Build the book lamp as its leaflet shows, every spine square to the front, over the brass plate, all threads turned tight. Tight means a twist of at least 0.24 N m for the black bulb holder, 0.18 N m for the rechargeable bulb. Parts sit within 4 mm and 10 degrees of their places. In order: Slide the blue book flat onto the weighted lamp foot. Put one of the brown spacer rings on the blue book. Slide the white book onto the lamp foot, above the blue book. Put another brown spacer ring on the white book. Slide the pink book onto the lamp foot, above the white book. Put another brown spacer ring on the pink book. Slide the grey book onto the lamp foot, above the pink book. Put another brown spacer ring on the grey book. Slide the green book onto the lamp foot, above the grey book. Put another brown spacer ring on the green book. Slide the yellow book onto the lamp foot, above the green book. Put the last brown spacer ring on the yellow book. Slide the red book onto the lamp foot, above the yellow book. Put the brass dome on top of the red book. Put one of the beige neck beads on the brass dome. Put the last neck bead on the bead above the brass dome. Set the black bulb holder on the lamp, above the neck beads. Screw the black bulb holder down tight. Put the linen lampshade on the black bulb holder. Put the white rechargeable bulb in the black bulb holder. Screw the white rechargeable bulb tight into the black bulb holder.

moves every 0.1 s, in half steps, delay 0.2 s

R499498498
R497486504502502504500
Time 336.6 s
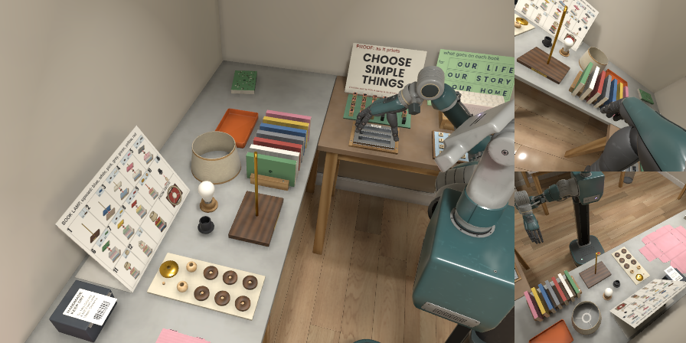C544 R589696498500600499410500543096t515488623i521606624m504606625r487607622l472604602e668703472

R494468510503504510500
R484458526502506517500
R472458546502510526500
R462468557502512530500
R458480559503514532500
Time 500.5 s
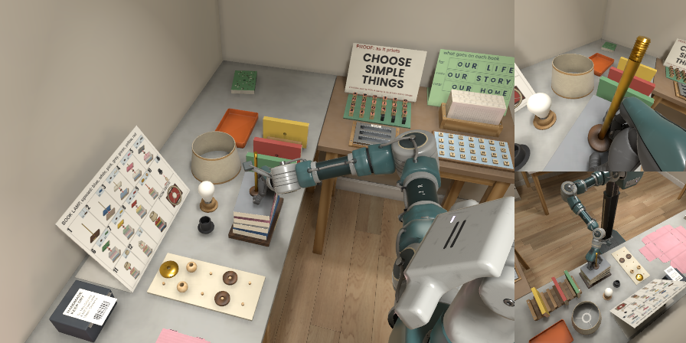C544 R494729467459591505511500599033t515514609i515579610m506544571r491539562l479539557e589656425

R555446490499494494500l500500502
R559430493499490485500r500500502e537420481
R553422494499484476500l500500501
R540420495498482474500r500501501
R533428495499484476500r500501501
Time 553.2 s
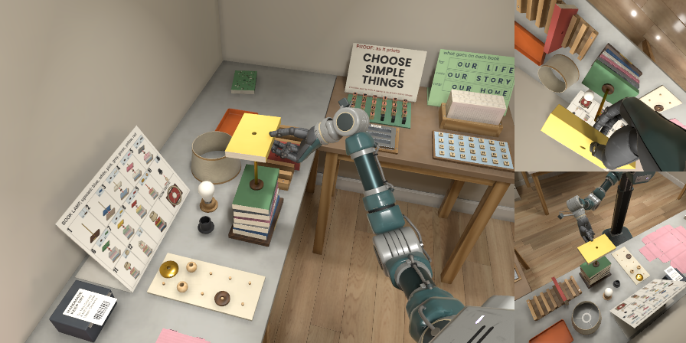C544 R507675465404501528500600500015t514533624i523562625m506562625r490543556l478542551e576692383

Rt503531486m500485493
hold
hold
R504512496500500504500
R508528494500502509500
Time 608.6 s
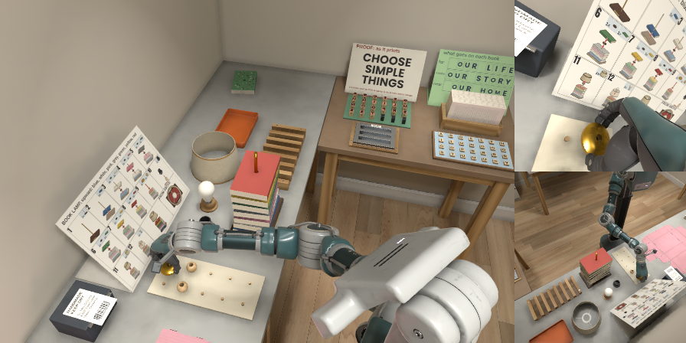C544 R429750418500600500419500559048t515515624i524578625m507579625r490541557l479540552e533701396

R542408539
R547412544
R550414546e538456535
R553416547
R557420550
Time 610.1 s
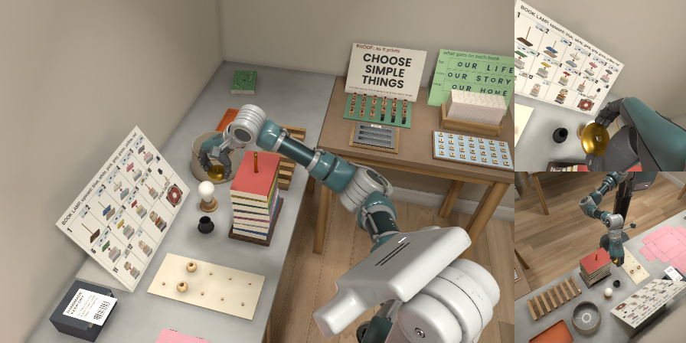C544 R469691455500600500419500559048t514515624i524578625m507579625r490542556l478541551e560674413

R571436552
R575442552
R580452552
R579478545
R571506538e543488496
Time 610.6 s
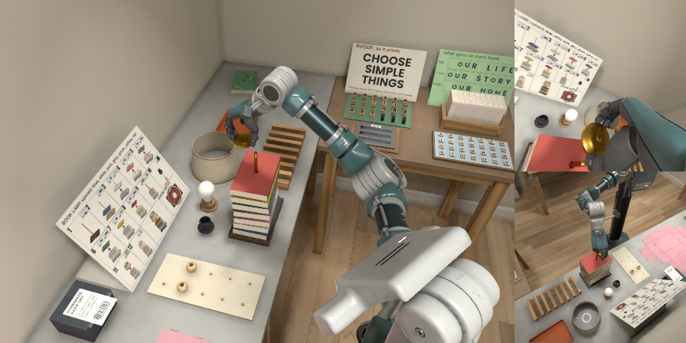C544 R490674471500600499419501559048t514515624i524578625m507579625r490542556l478541551e568665414

R547530523
R524536508
R505526497
hold
R500500496
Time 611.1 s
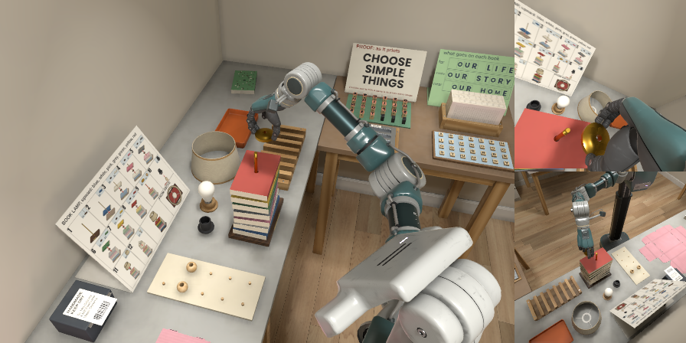C544 R501679477500600499419501559048t514515624i524578625m507579625r490542556l478541551e576664413

hold
R499498494
R492500479
R482504464
R477508454
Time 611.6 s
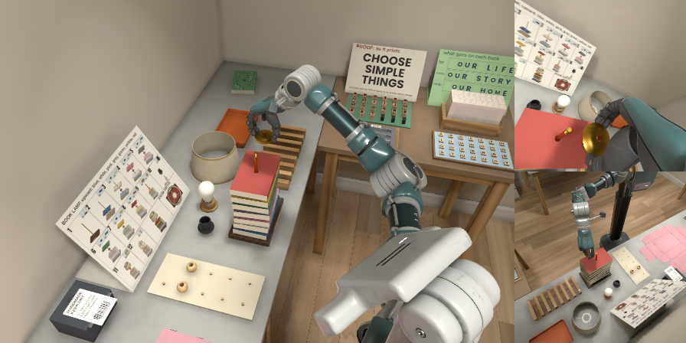C544 R500680476500600500419501559048t514515624i524578625m507579625r490542556l478541551e577665413

R476508452
R480514465
R488516481
R494514492
R496508497
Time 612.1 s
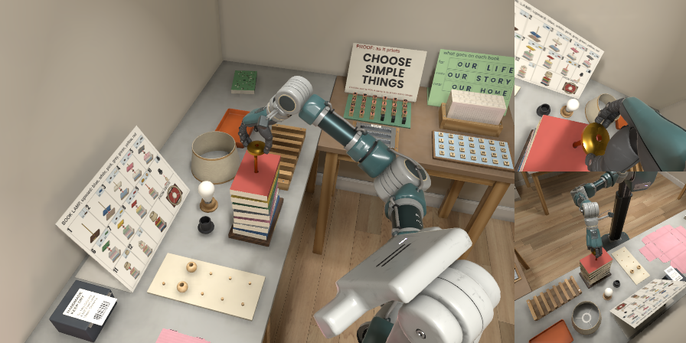C544 R495683467501600500419501559048t514515624i524578625m507579625r490542556l478541551e579666412

R497506499
R500506500
R501506497
R503504496
R502502495
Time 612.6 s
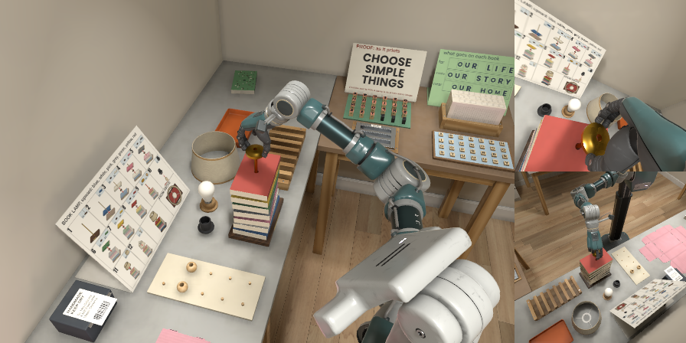C544 R494685467501600500419501559048t514515624i524578625m507579625r490542556l478541551e579667412

hold
hold
hold
R501514497
R501532497
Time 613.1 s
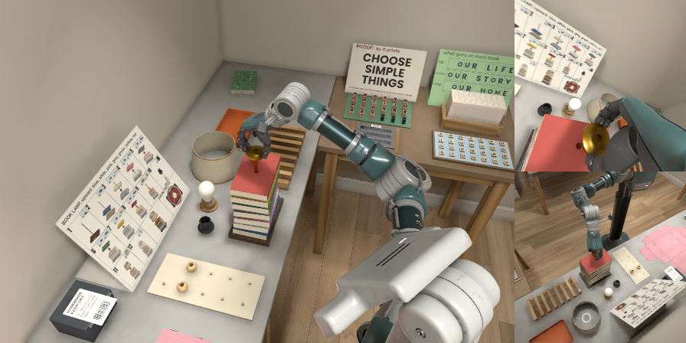C544 R494686467501600500419501559048t514515624i524578625m507579625r490542556l478541551e579667412

R501548497
R502550495
R502548495t502509499m500496500r500501499
R500544496
R500534496
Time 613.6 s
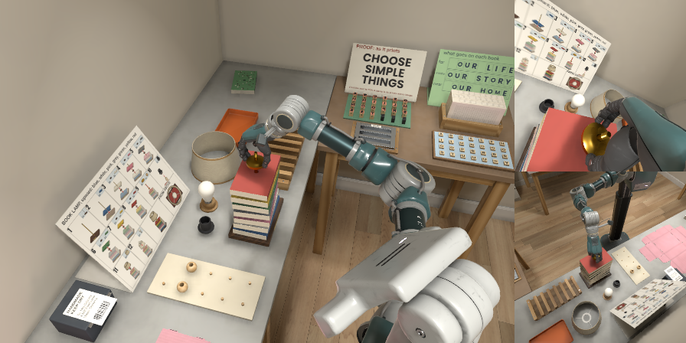C544 R494698467501600500419501559048t514515624i524578625m507579625r490542556l478541551e582669411

R500524496
Ri499495499
R503504496t500503500i499494499m500494499
Rr500500501
Rr500500502l501500501
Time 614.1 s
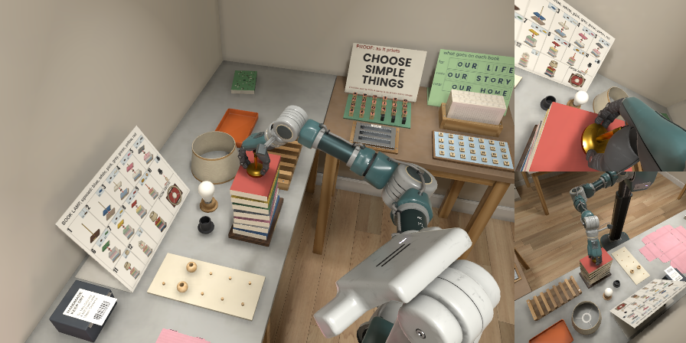C544 R494703467500600500419500559043t516520624i524577625m506579626r490543556l478541551e583670411

Rt500503500i500496500m500496499r500500501l500500501
R503502496t500501500i500499500m500499500r500500499
R503500496t500499500i500501500m500501500l500500499
Ri500502500m500501500
Rt500498500i500502500m500502500
Rt500497500i500502500m500502500
Rt500493500i500505500m500505500r500500501l500500501
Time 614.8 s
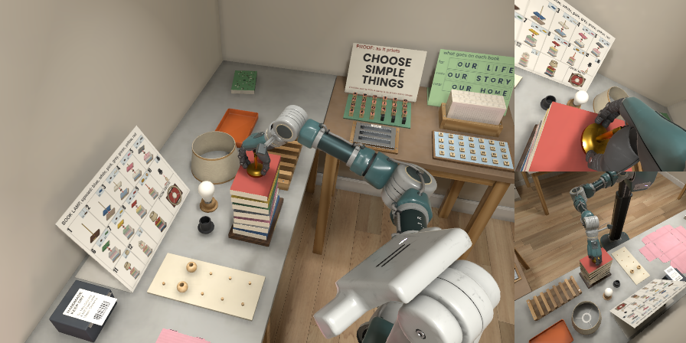C544 R494703467501600499419501559045t516518624i524578625m506580626r490542556l478541551e583670411

Rt500489501i500507500m500507500r500499502
Rt500492501m500505500r500498506l501498505
Rr500499504l501499503
Rl501498504
R500486496t500507500i499494500m500494500r500500505l500499505
